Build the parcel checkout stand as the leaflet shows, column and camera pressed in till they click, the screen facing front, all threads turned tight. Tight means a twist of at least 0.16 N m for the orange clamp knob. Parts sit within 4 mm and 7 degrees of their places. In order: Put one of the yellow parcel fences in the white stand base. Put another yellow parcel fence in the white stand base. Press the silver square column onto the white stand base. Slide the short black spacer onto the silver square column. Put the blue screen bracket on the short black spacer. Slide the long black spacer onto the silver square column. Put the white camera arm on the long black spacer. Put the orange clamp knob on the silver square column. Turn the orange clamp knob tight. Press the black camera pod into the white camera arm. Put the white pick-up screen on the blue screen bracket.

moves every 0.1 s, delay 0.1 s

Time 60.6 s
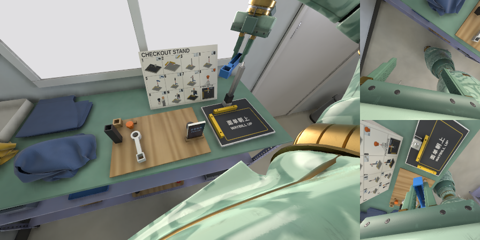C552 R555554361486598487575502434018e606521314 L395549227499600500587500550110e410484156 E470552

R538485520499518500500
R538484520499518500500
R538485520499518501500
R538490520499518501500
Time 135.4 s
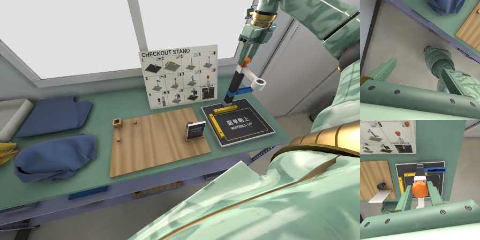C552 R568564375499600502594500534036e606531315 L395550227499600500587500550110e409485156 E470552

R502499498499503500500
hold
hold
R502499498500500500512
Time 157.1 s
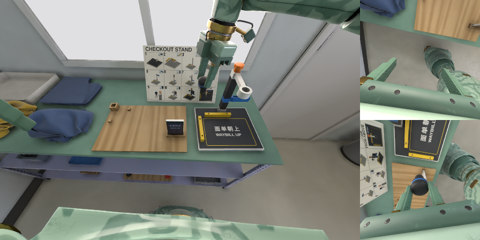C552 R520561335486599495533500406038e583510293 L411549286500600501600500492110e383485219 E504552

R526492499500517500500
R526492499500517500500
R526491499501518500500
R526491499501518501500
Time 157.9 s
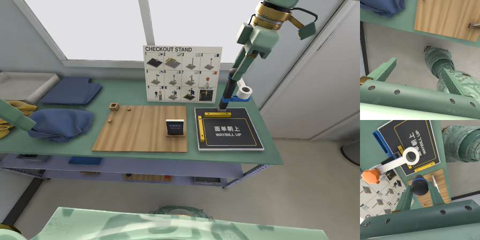C552 R543553334483598505479501402038e603508281 L411549286500600501600500492110e383485219 E504552

R526492499500517502500
R525497499500516502500
R522503499500515501500
R513511499500509501500
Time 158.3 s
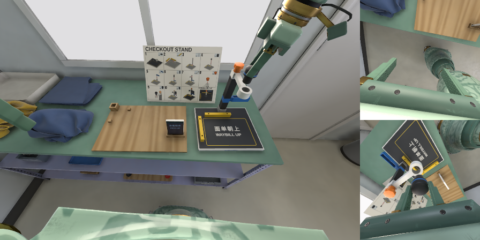C552 R555551334482598510454500411038e611509275 L411549286500600501600500492110e382485219 E504552

R504515500500503500500
R500510500
hold
hold
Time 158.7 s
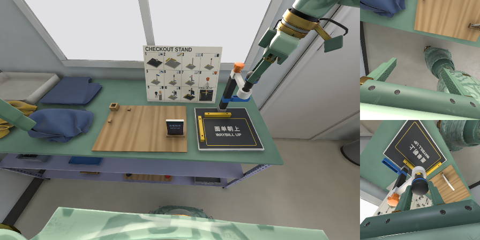C552 R557556334482598511449500414038e614512273 L411549286500600501600500492110e383485219 E504552

hold
hold
L501500500500500499500
L504502502501498497500
L507504505503496493500
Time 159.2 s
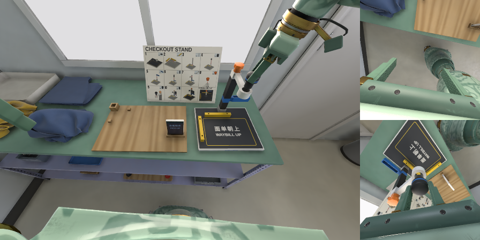C552 R557556334482598511449500414038e614512273 L411549286500600501600500492110e382485219 E504552

L511505508504495489500
L515505512505494486500e488513501
L519505515506492483500e487516502
L524504519507490479500e484521503
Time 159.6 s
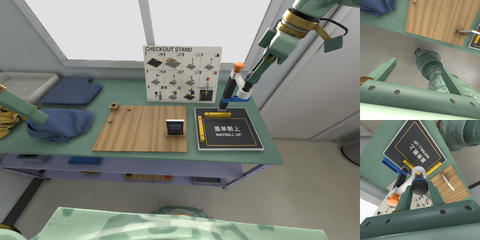C552 R557556334482598511449500414038e614512273 L416552290516599506599484499110e378489220 E504552

L527502522507489476500
L529499525507488473500
L530495529507486471500
L531490532506485468500
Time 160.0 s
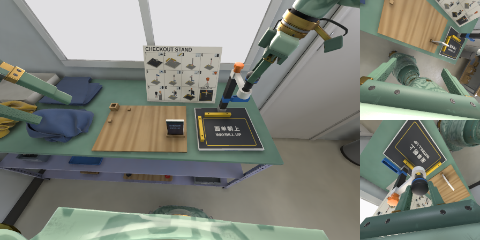C552 R557556334482598511449500414038e614512273 L428553299547586520586450512110e370500223 E504552

L532486533505485466500
L531483535503485465500e484542520
L529480537501485464500e486544525
L527478537499485463500e491542529
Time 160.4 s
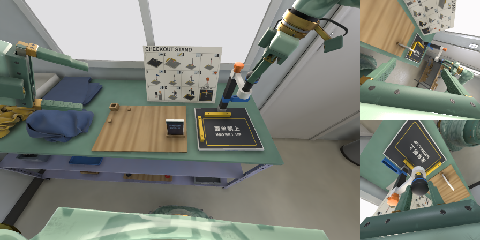C552 R557556334482598511449500414038e614512273 L442547314576552539546415524110e363517230 E504552

L526478536497485463500e495540532
L525480535495485464500e499538536
L524484534492486466500e503537540
L524489532490488467500e509535543
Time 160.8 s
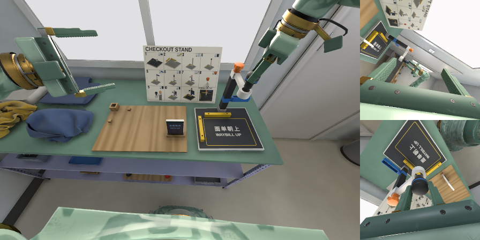C552 R557556334482598511449500414038e614512273 L455538332582506557482408535110e362539249 E504552

L526491528489489468500e514529545
L527499525486489471500e517524545
L530503520485491474500e521521545
L531508516484492477500e525517544
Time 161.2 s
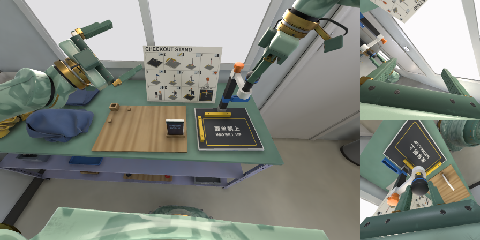C552 R557556334482598511449500414038e614512273 L466536343570484569442431543110e367548264 E504552

L532513511483493480500e528512542
L533516506483494484500e530508540
L533518501484494487500e531504538
L532520497485494489500e532500535
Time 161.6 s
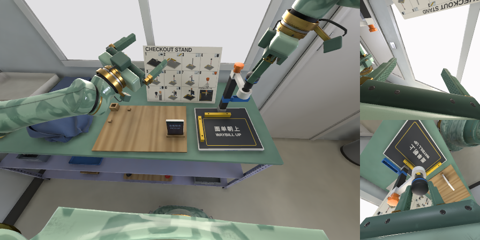C552 R557556334482598511449500414038e614512273 L480541348557483580421465550110e379554283 E504552

L529520494486495491500e532497531
L526520491487496494500e531495527
L523519490488496496500e529494523
L520517489490496497500e527493520
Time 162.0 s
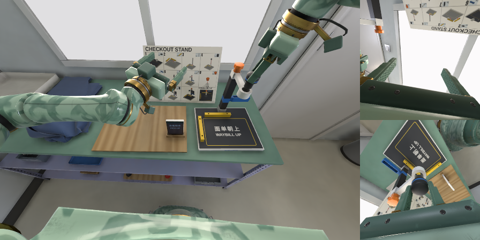C552 R557556334482598511449500414038e614512273 L493550346549494587413487548110e393553296 E504552

L516516489491496498500e525492517
L513515490492497499500e521493513
L510513491494498499500e518493510
L507510492496498500500e515494508
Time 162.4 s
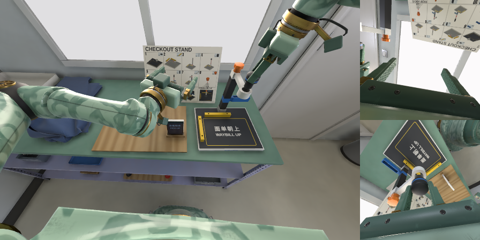C552 R557556334482598511449500414038e614512273 L501558341545505589411497545110e404550303 E504552

L505507494497498500500e511496506
L503503496498499500500
L501501498
hold
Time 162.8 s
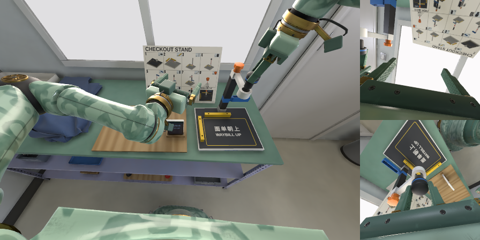C552 R557556334482598511449500414038e614512273 L503561339542509590410500543110e409549306 E504552

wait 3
L500499499
hold
hold
L501499498500500500497
L507501496
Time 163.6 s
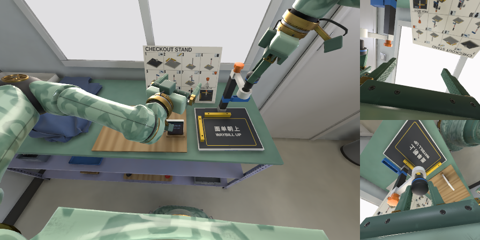C552 R557556334482598511449500414038e614512273 L503561338542509590410500543109e410549306 E504552

L515502495500500500493
L525504492e531502510
L533506490500500500492e541502511
L538507488e546505509
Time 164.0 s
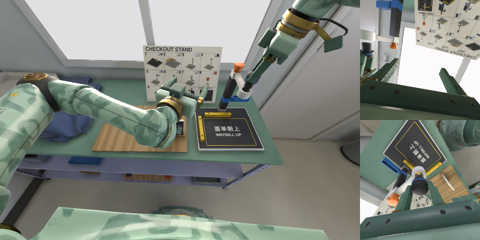C552 R557556334482598511449500414038e614512273 L512562335542509590410500543092e418549309 E504552

L539507487500500500492e547507505
L539507486e547506502
L540507486500500500492e546505499
L540507487e545506496
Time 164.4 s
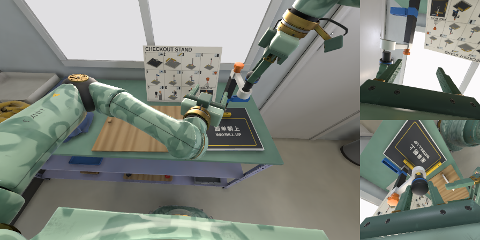C552 R557556334482598511449500414038e614512273 L529566330542509590409500542076e438552311 E504552

L539507487500500500493e543506494
L537506487e540506492
L533505489500500500497e534506490
L525504491e525505491
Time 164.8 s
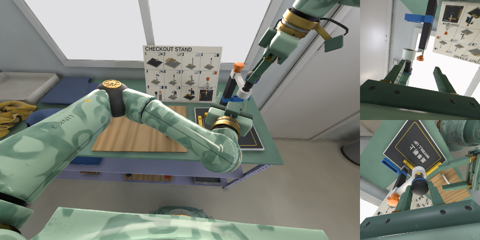C552 R557556334482598511449500414038e613512273 L546569324541509591409500541066e458554308 E504552

L517503494e516504494
L508502497
L502500499
hold
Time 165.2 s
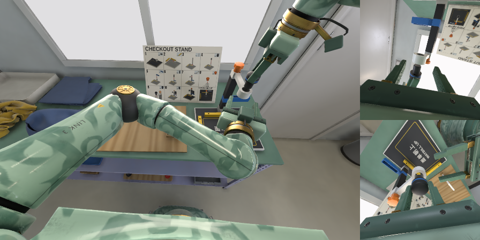C552 R557556334482598511449500414038e613512273 L553570322541509591409500541066e466556305 E504552

hold
L503501506
L506502513
L508502517500501499500
L508502519e499504499
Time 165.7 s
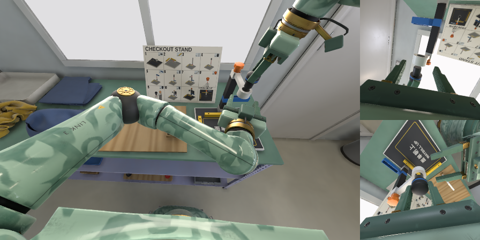C552 R557556334482598511449500414038e614512273 L554571325541509591409500541066e466558305 E504552

L508502519500500499500e501502498
L509501518e502503498
L508501516e502503499
L506501513
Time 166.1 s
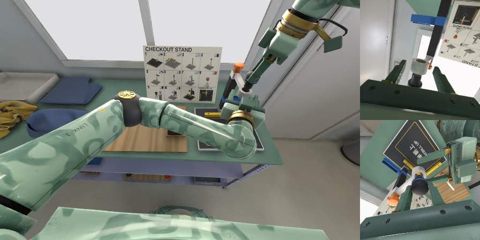C552 R557556334482598511449500414038e614512274 L558572334541509591409501541066e466560304 E504552

L503499507
L501499502
hold
hold
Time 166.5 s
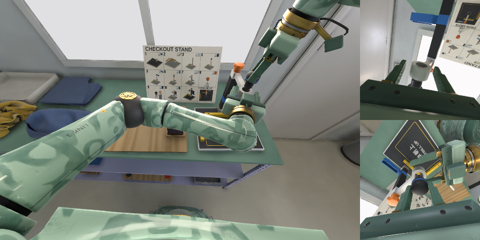C552 R557556334482598511449500414038e614512273 L560572337542509591409501542066e467560303 E504552

L500499500500500500460
L500499499500500500460
L500499499500500500460
L499500499500500500490
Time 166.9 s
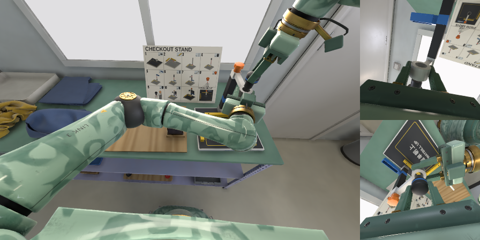C552 R557556334482598511449500414038e614512273 L560572337541509591409501542040e467560303 E504552

L499500499501500500490
L500500499500500500490
hold
hold
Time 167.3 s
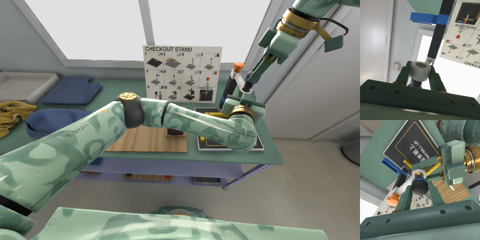C552 R557556334482598511449500414038e614512273 L560572337541509591409501541040e467560303 E504552

hold
hold
L500499499
L500498499
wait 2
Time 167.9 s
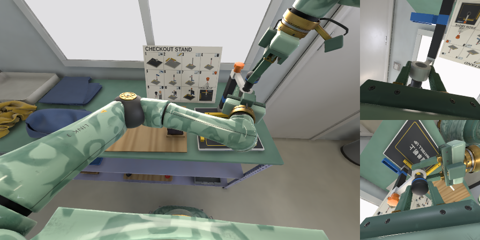C552 R557556334482598511449500414038e614512273 L560572337541509591409501541040e467560303 E504552

hold
R500500499499500501500
R500502499
R500504499499500501500
R499505499
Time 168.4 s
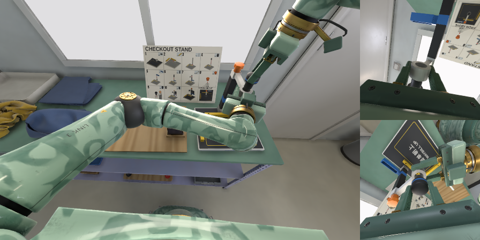C552 R557557334481598510449499414038e614513273 L560572337541510591409501541040e467560303 E504552

R499506499
R500507499
R500505499
hold
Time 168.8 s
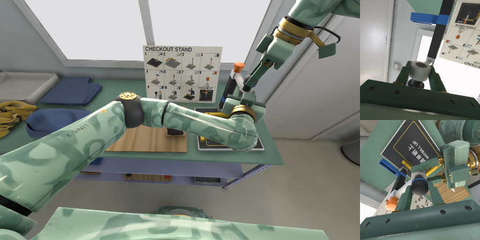C552 R557560334481598509449498414038e614514274 L560572337541509591409501541040e467560303 E504552

hold
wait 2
R500503499
R500508499
R500510499
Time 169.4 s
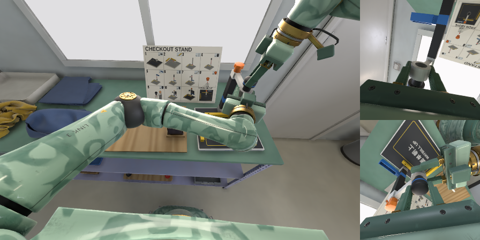C552 R557561334481598509449498414038e614515274 L560572337541510591409501541040e467560303 E504552

R500509499
R499506499
R499503499 L500498500
R500503499 L500497500
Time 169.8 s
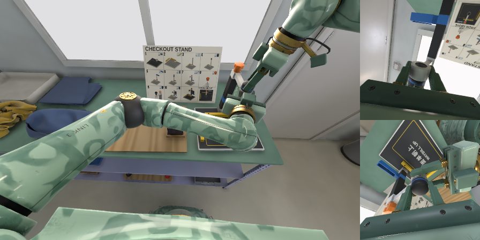C552 R557565334481598510449498414038e615517274 L560572337541509591409501541040e467560303 E504552

R500504499 L500495499
R500505499
L500495499
hold
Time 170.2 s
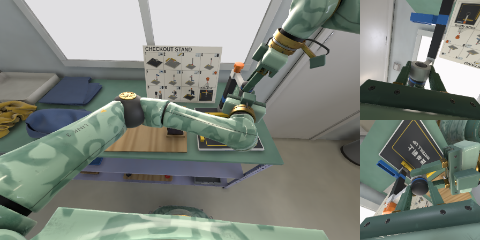C552 R557565334480598510449499414038e615517274 L560572337541510591409501541040e467560303 E504552

hold
R500506499 L500495499
R500507499 L500494499
R500509499 L500493500
R500510499 L500493499
L500493499
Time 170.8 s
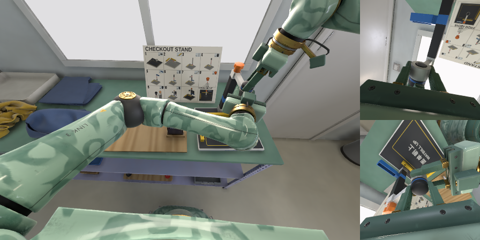C552 R557565334481598510449499414038e615517274 L560572337541511590409501541040e467560304 E504552

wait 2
R500510498
R500507498 L500495499
R500504498 L500498499
R500501498 L500500499
R500498498 L500502499
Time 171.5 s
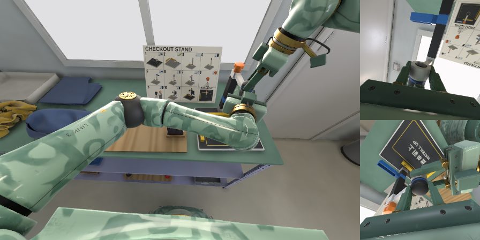C552 R557565334481598510449499414038e615517274 L560571337541511591409501541040e467560303 E504552

L500502499502501500500
hold
R500497499
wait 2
R500499499
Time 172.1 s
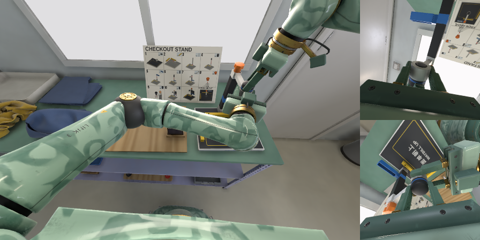C552 R557565334481598510449499414038e615517274 L560571337541510591409501541040e467560303 E504552

R500501499500500500518 L500501499501501500520
Le498498501
hold
hold
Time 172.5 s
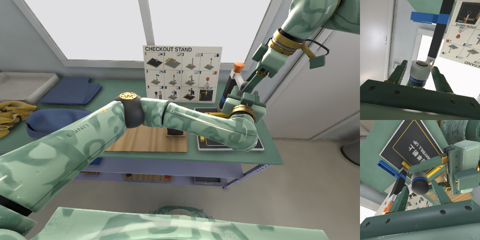C552 R557565334481598510449499414056e615517274 L560572337541509591409501541060e467560303 E504552

hold
hold
R500500499
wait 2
L496499492
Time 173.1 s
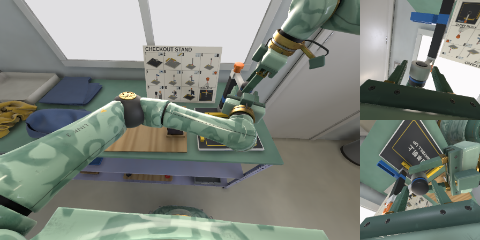C552 R557565334481598510449499414056e615517274 L560572337542509590409501542060e467560304 E504552

L492498483
L488497475e497494503
L485496470e497491503
L477497474500501500500e489492506
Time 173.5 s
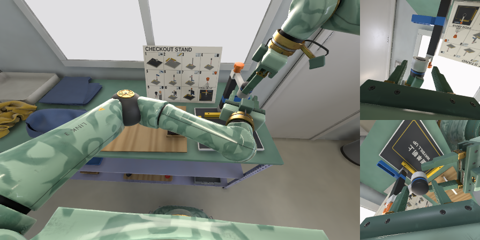C552 R557565334481598510449499414056e615517274 L556571329542509590409501542060e465559304 E504552

L468498482499502501500e477493509
L460499493499503501500e463494511
L454499502499505500500e449496510
L451500506499505500500e441497507
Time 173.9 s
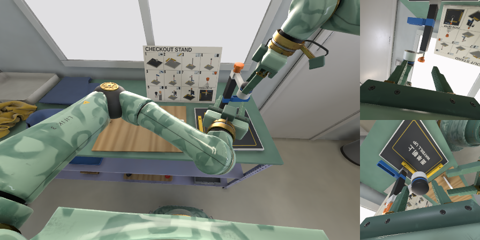C552 R557566334481598510449499414056e615517274 L541571323546510588411501546060e455556308 E504552

L451499507499505501500e438497502
L452499507500506501500e435496496
L451499507500506500500e433495489
L451499506500505499500e432492483
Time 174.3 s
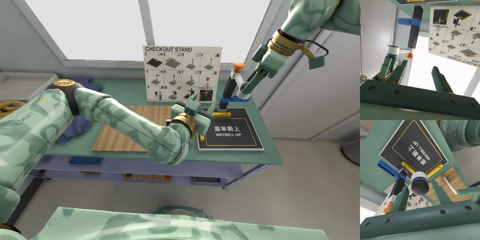C552 R557565334481598510449499414056e615517274 L520571327554511583416500554060e428555310 E504552

L451499506500505499500e433489476
L452499506500506500500e434488468
L452499506500506500500e436488460
L452499506501506499500e442488454
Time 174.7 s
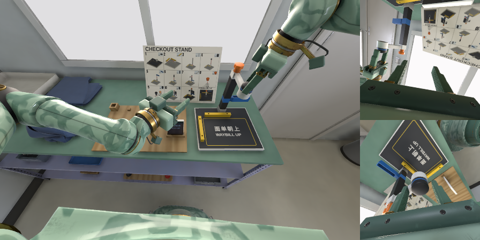C552 R557566334481598510449499414056e615517274 L498570330561511578421501562060e397550300 E504552

L453499506501506499500
L457499506501505499500
L461499505501505499500
L470499503501504500500
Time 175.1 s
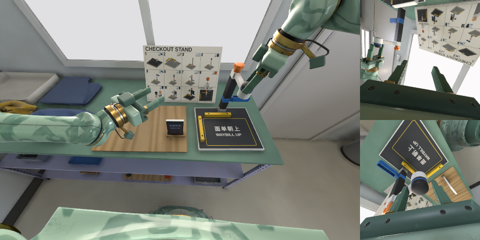C552 R557565334481598510449499414056e615517274 L476570333568509572427501569060e371545273 E504552

L480499502501503500500
L491500501
L498500500
hold
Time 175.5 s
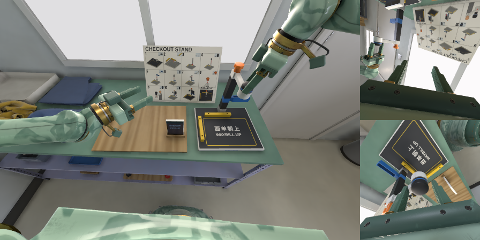C552 R557565334481598510449499414056e615517274 L470570334570509571429500570060e368544267 E504552

hold
R500490499
R498480499500499500497
R487475497500497501500
R473476495500494502497
